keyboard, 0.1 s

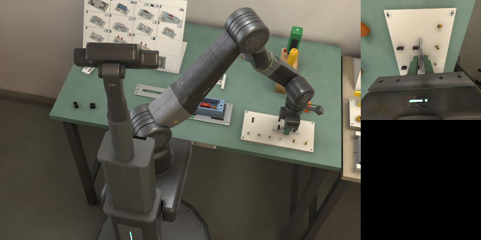R 427 1406 1004, 0 100 0, -14 0 -99, 15. Base. Camera 1432, 1 80 60, 100 -2 0

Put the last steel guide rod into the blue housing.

> x15
